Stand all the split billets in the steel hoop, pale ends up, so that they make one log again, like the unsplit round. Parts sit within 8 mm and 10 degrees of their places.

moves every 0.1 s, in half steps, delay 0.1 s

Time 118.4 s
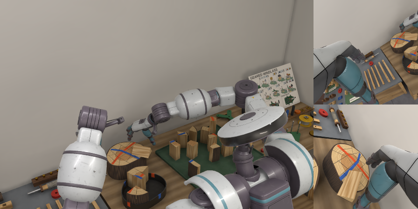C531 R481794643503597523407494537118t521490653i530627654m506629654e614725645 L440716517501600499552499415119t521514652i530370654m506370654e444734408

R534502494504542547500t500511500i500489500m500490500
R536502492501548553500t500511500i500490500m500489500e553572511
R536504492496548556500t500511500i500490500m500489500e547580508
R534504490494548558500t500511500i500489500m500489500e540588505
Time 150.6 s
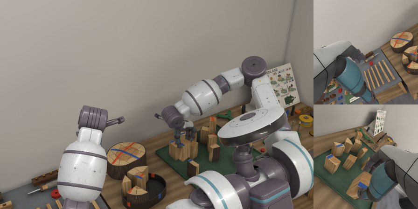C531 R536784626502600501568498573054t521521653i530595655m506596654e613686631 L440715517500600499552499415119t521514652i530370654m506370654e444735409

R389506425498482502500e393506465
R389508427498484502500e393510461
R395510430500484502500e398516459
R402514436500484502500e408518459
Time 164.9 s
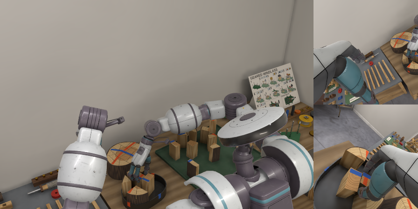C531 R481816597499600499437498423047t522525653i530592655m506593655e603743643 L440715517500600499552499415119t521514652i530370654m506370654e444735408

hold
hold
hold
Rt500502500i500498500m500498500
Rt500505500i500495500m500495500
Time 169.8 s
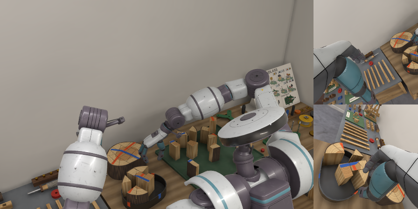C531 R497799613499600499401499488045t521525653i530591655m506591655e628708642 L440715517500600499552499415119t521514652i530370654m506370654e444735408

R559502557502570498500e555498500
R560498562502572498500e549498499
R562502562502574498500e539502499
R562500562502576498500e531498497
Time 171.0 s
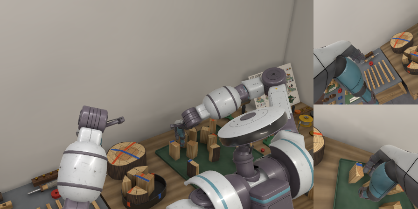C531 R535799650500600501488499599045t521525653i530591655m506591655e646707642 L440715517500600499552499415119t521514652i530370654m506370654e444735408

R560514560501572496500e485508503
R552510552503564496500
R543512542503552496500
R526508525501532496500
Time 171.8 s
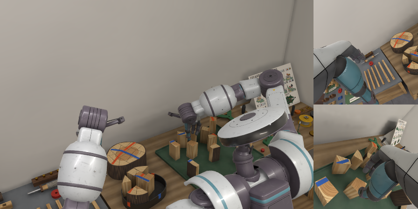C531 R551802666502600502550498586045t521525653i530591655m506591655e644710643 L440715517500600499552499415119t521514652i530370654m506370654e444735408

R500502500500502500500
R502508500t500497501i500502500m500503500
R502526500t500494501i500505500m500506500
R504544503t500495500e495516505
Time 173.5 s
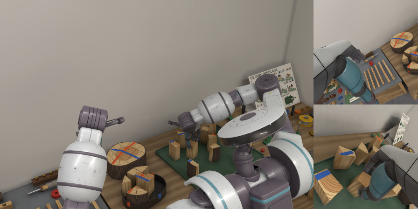C531 R552816666502600502551498586047t521525653i529591655m506592655e641717645 L440715517500600499552499415119t521514652i530370654m506370654e444735408

Rt500503500i500494500m500495500
Rt500503500i500499500m500495500
Rt500499500m500495500
Rt501504499i500495499m500499499
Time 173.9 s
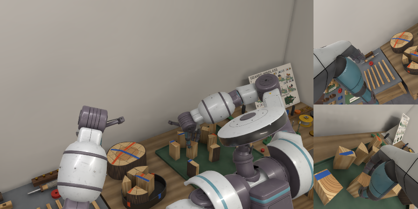C531 R552816666502600502551498586041t521526653i529587655m506587655e641717645 L440715517500600499552499415119t521514652i530370654m506370654e444735408

Rt501511498i500490498m500497499
Rt501519496i500487497m500496498
Rm500495498
R500486500t502518496i500488497m500494498
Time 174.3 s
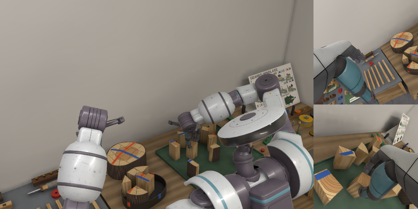C531 R552816666502600502551498586039t521526653i530585655m506586654e641717645 L440715517500600499552499415119t521514652i530370654m506370654e444735408

R500454500t502518497e507474493
R500416500e519452487
R500386500e519444483
R499384496500496500500e524446482
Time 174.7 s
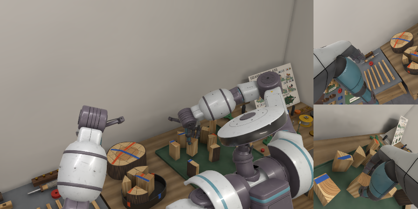C531 R552807666502600502551498586038t521528653i530585655m505586654e643712644 L440715517500600499552499415119t521514652i530370654m506370654e444735408

R495406493500486500500e526452482
R490442486498470500500
R481462478498452500500
R475470469498436500500
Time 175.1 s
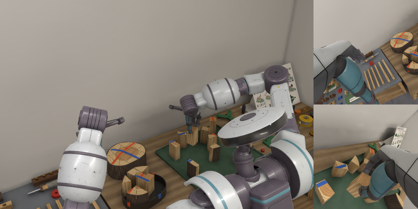C531 R551790665501600502545498589038t521528653i530585655m505586654e649703640 L440716517500600499552499415119t521514652i530370654m506370654e444735408

R471484460498428502500e546496490
R467490456498426502500
R465494455498426502500
R463500455497426504500e545518496
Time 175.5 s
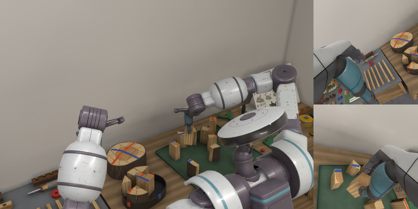C531 R544784657501600501494499600038t521528653i530585655m505586654e657702638 L440715517500600499552499415119t521514652i530370654m506370654e444735408

R463502455497426504500e539520497
R465502455495424503500e539520497
R465500455495424503500e533524500
R463500455497424506500e524520500
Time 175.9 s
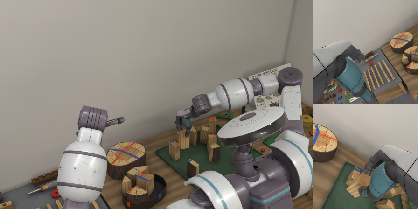C531 R537784647501600500444501583038t521528653i530585655m505586654e664706638 L440715517500600499552499415119t521514652i530370654m506370654e444735408

R463500455497426506500e514518502
R463502455497426506500e505518505
R463500457497426506500
R463500457497424506500
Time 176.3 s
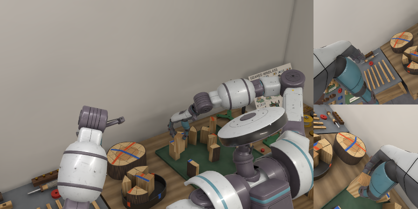C531 R530784638499600499409500542038t521528653i530585655m505586654e667709638 L440715517500600499552499415119t521514652i530370654m506370654e444735408

R463502455495424505500
R463502455497426506500
R463502457497426506500e449552523
R461502456497426504500e439552524
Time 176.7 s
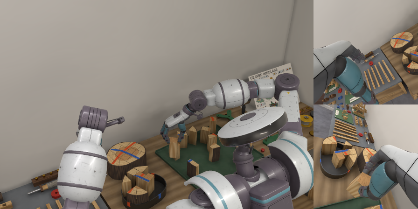C531 R523784630498600497400498496038t521528653i530585655m505586654e661716642 L440715517500600499552499415119t521514652i530370654m506370654e444735408

R461502455497424504500e425558523
R462502453497424506500e417556520
R461500455499426506500e410546514
R463502455499426504500e399542510
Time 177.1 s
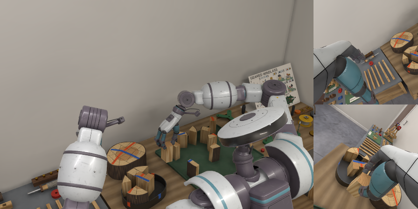C531 R514784619496600495420494440038t521528653i530585655m505586654e647727646 L440715517500600499552499415119t521514652i530370654m506370654e444735408

R464502453499426504500e389538505
R461502455499426504500e389528498
R461500455501426506500e386518492
R464504453501424506500t503518496m501494499e385516486
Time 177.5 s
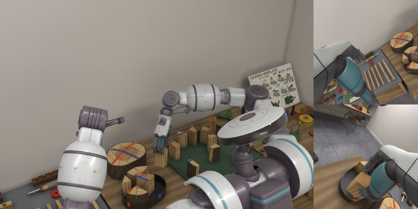C531 R507784610495600493462492408038t521528653i530585655m505586654e626734647 L440715517500600499552499415119t521514652i530370654m506370654e444735409

R464502453503426507500e384512479
R464506453503426505500e383510473
R463510455503426505500e384506467
R461508455505426507500e389502462
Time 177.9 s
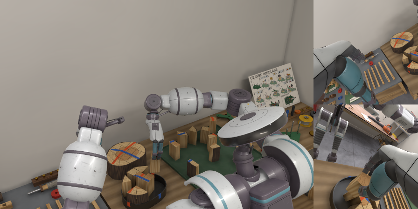C531 R500784600494599491515492402038t521528653i530585655m506586655e603737643 L440715517500600499552499415119t521514652i530370654m506370654e444735408

R461508455505426507500e394500459 Le500502502
R464510453505426507500e400498456
R465514455505428507500e407484453
R469510460505432507500e421458453 Le500500500
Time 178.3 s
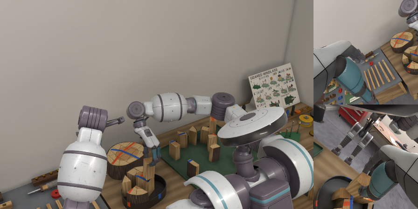C531 R492787591493599489564496423038t522528653i530585655m506586655e582738635 L440716517500600499552499415119t521514652i530370654m506370654e444735408

R474512465505442505500e435448456
R482508474505458505500e457450466 Le500506502
R490500488e479466482
R498502498e495488495
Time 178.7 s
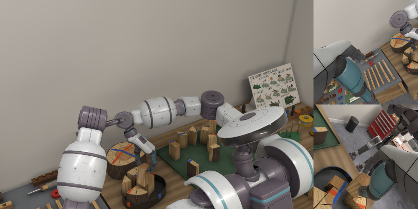C531 R486788584493599489590501456038t522528653i530585655m506586655e568729627 L440715517500600499552499415119t521514652i530370654m506370654e444735408

R502500502500500500500
hold
hold
R502506500498504502500
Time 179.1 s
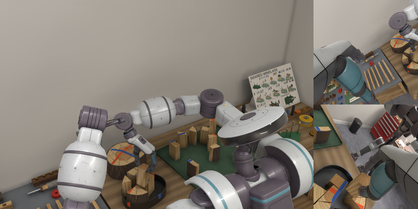C531 R486789584493599489591502458038t522528653i530585655m506586655e568728626 L440715517500600499552499415119t521514652i530370654m506370654e444735408

R506514503495506503500
R505516505
R503512505
hold
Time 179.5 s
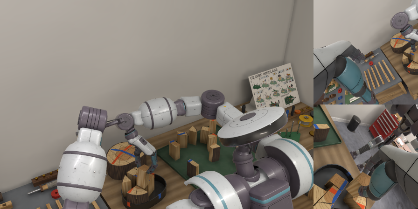C531 R487791584491599487590502456038t522528653i530585655m506586655e570730628 L440715517500600499552499415119t521514652i530370654m506370654e444735408

hold
R502498500
R503498505
hold
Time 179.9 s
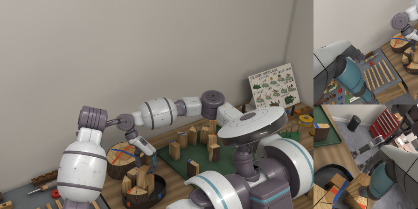C531 R487792584491599487590502456038t522528653i530585655m506586655e570731628 L440715517500600499552499415119t521514652i530370654m506370654e444735408

R502500502
R495502495505500495500
R490502488512500490500e466482476
R485502483515500486500
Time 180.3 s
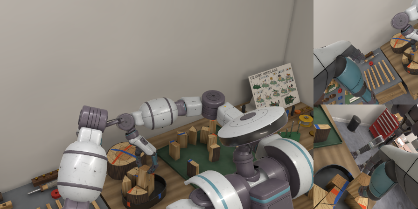C531 R487792585492599488590502455038t522528653i530585655m506586655e569730627 L441715517500600499552499415119t521514652i530370654m506370654e444735408

R485502483514500488500
R492506488510500492500
R497506495
hold
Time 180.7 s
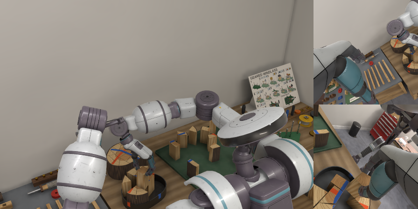C531 R485792582500600497590499456038t522528653i530585655m506586655e562728622 L440716517500600499552499415119t521514652i530370654m506370654e444735409

hold
hold
hold
hold
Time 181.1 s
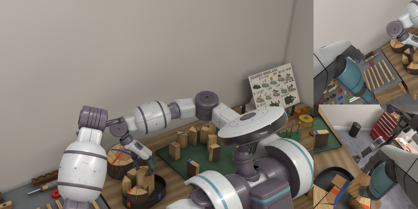C531 R485793582501600498590498456038t522528653i530585655m506586655e562728621 L440715517500600499552499415119t521514652i530370654m506370654e444735409

hold
R500518500
R500534500
R498542498e496520499
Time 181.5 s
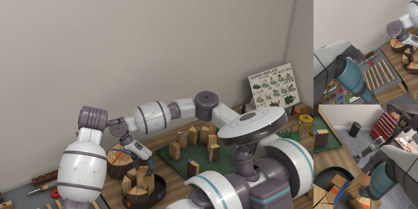C531 R485794582501600498590498456038t522528653i530585655m506586655e561729621 L440715517500600499552499415119t521514652i530370654m506370654e444735408

R496538497500502500500
R498548498e499550504
R500560500e501568506
R500560502e498554502
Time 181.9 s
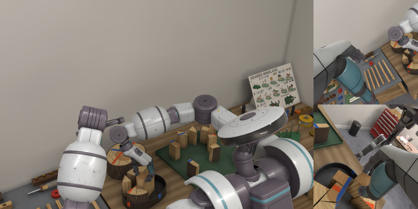C531 R484803581501600498589498455038t522528653i530585655m506586655e561735622 L440715517500600499552499415119t521514652i530370654m506370654e444735408

R498546502e502530500
R500534498e498518498
R500526498e502514500
R500514500e500506500
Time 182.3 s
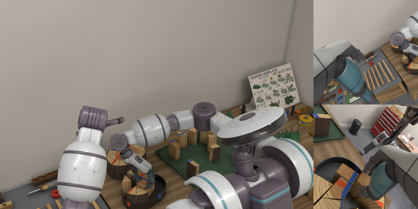C531 R484814582501600497589498455038t522528653i530585655m506586655e560744622 L440716517500600499552499415119t521514652i530370654m506370654e444735409

R500510500
R500502500500500502500
R500502500
hold
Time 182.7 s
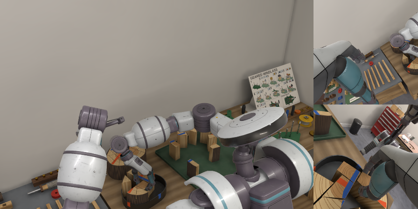C531 R484816582501600498589498455038t522528653i530585655m506586655e560745622 L440715517500600499552499415119t521514652i530370654m506370654e444735409

hold
Rt502514497i499491498m500495498
Rt501505499i500497499m500498499
Rt500499500i500501500m500501500
hold
Rt500499500i500501500m500501500
Ri500501500m500501500
Rt500497500i500503500m500503500
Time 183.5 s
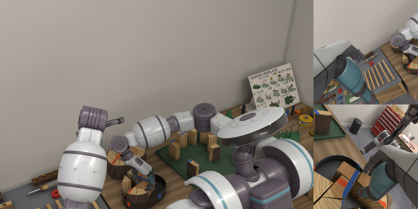C531 R484816582500600498589499455041t522526653i530586655m506587655e560745622 L440715517500600499552499415119t521514652i530370654m506370654e444735409

Rt500497500i500504500m500504500
Rt500497500i500503500m500503500
Rt500499500i500502500m500502500
Rt500501500
Rt500502500
R500494500
R500470500500502500500
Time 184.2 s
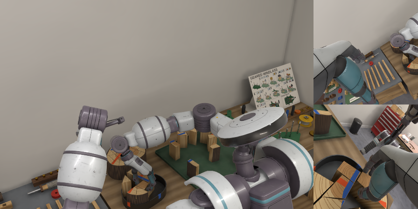C531 R484817582500600498589499455048t522523653i530591655m506592655e560745622 L440715517500600499552499415119t521514652i530370654m506370654e444735409

R502442500500508500500e507470505
R511430506500524498500e523462516
R524436514500542498500e547468533
R551454531500560500500e587480558
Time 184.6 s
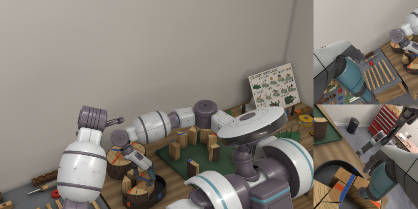C531 R485807582500600498586498448047t522524653i530591655m506592655e563740623 L440715517500600499552499415119t521514652i530370654m506370654e444735408

R577470548500570500500e629488576
R593486559498576500500e653494578
R597496560496578499500e666500570
R597500558496578499500e675500558
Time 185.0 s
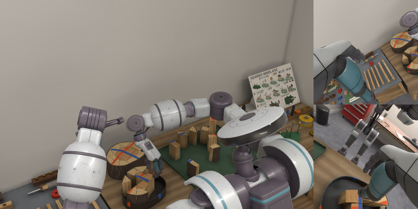C531 R498800590500600499553500415047t522524653i530591655m506592655e586736637 L440716517501600499552499415119t521514652i530370654m506370654e444735408

R596500556498578500500e679500544
R596500556498576500500e681498530
R597504558496576499500e682498516
R597502560498576500500e681496502
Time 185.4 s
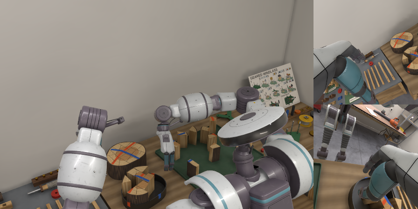C531 R518800602499600499500499400047t522524653i530591655m506592655e622736647 L440716517501600499552499415119t521514652i530370654m506370654e444735408

R595500558498576500500e679492487
R594508553498574500500e669496475
R588508552498572500500e659496465
R575514544498562500500e633498463
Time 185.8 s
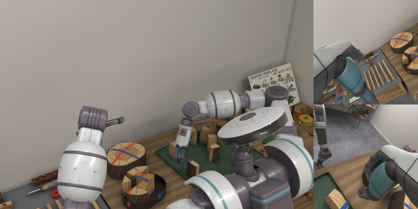C531 R538800614499600499448498415047t522524653i530591655m506592655e658734645 L440715517501600499552499415119t521514652i530370654m506370654e444735408

R557514535500548502500e597502467
R531508520500526500500e556498480
hold
R498500502500500500500
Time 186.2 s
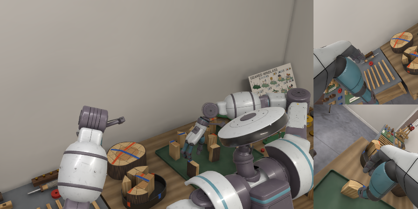C531 R550803621498600499421497438047t522524653i530591655m506592655e680734639 L441715517500600499552499415119t521514652i530370654m506370654e444735409

R498504500
R500504500t500501500i500499500m500498500
R500518498t500503500i500498500
R500540498t500507499i500495499m500497499
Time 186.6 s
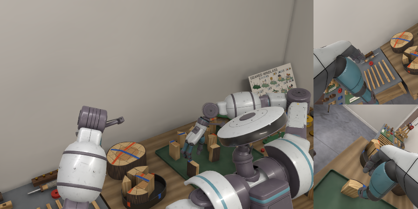C531 R550803621498600498421497438046t522525653i530591655m506592655e680734639 L440716517500600499552499415119t521514652i530370654m506370654e444735408

R500550500t500501500i500499500m500499500
R498550502e495516503
R498542502e495510503
R500532500
